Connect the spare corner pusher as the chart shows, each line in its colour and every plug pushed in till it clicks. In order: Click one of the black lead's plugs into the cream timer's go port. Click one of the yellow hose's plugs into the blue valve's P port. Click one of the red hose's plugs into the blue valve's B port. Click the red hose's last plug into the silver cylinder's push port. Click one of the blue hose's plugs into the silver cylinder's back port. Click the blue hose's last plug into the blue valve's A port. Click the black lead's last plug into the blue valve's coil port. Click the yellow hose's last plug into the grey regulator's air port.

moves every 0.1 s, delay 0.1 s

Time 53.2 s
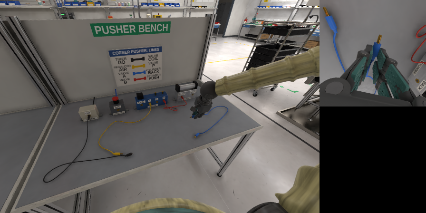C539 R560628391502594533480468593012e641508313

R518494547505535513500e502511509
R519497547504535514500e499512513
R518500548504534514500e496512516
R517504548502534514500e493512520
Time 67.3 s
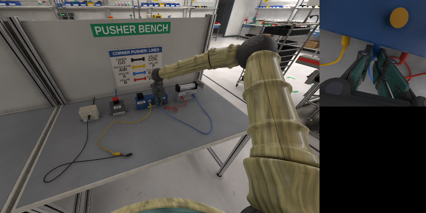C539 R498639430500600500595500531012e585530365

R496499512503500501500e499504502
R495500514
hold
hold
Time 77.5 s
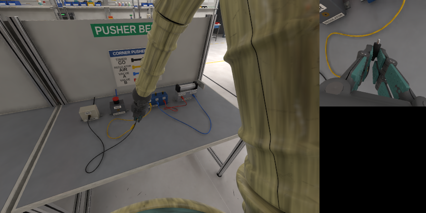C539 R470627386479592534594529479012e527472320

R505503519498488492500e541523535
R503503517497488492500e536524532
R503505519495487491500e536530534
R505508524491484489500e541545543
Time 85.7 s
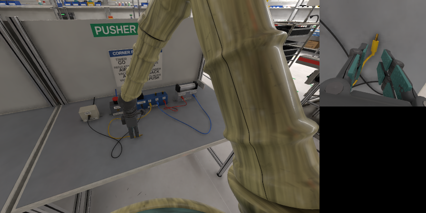C539 R464641365500600500526500404032e517481328

R500513500
R500508500
hold
hold
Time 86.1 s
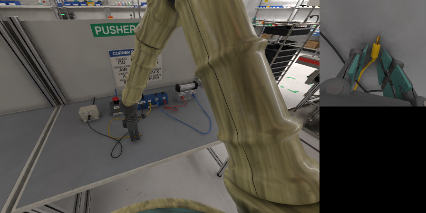C539 R464648365500600500525500403032e513485331

R499500500500500500468
hold
hold
hold
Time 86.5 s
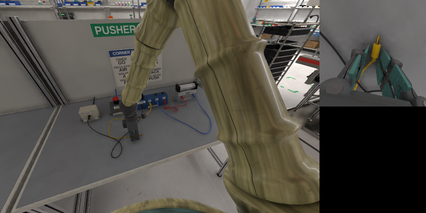C539 R463648365500600500526500403019e513485331

hold
hold
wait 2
R499483501502497501500
R496468503505493503500e520480484
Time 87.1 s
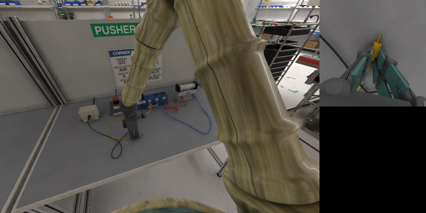C539 R463648365500600500525500403012e512485331

R493465506511484507500e518476477
R490471510517476510500e504476469
R484476514521472509500e488479464
R480480517522471506500
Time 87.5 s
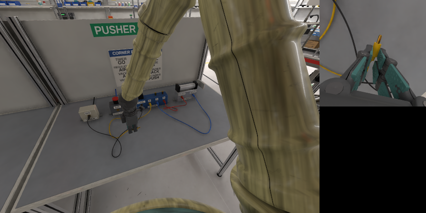C539 R460634368489598515546518413012e517475321

R476485520518469501500
R474490524514467495500
R473497527511466491500
R473502527509466489500
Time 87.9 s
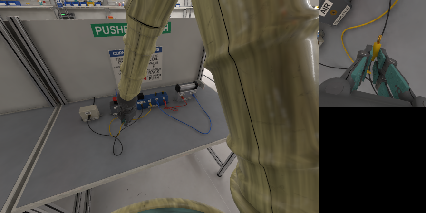C539 R451627377476592532579538452012e511473314

R476506523504469488500
R481508520498473486500e538538562
R485510520493475484500e535548563
R487512517490476484500e525556558
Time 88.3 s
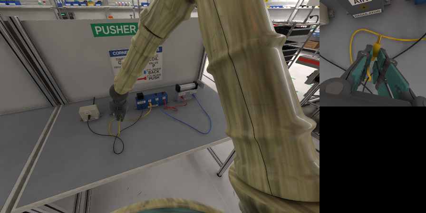C539 R440629388480595525597522496012e523485335

R489513517488479485500e511556547
R490514518488482487500e497552536
R491514518491487492500
R492513516496494496500
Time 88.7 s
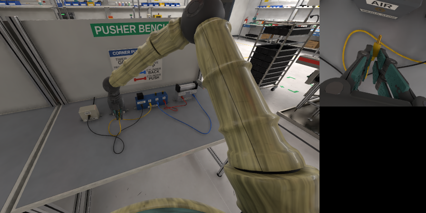C539 R435635395497600504596502527012e529509356

R495508511
hold
R500500501
hold
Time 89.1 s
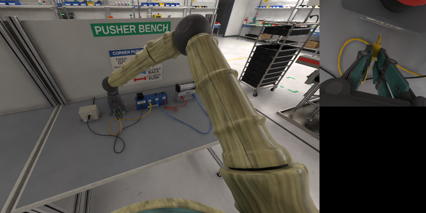C539 R433639400500600500595500532012e526516360

hold
R496499503500499500500
R494498506
R495499506
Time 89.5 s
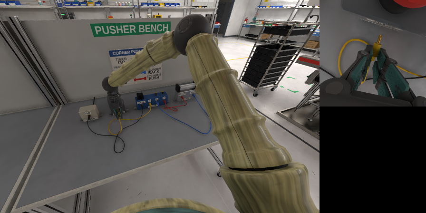C539 R432639401500600500595500532012e525517360

R497500506
R498499506
R498499506
R497500506
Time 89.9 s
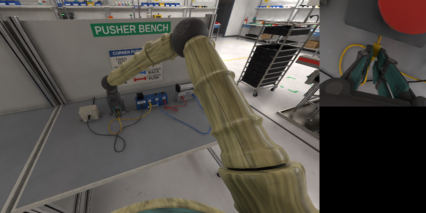C539 R431639404500600500595500533012e524518361

R497500506
R498500504
hold
hold
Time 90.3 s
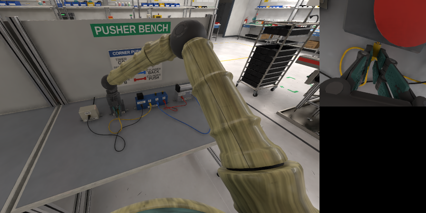C539 R430639406500600499595500532012e523519361

R498500506e502504502
R497500508501499501500e501505503
R496500511502499501500e499504502
R496500510
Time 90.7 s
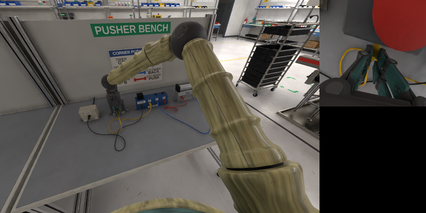C539 R430638407500600499595500533012e523520362

R495500512503500501500
R494500514
R495500514
hold
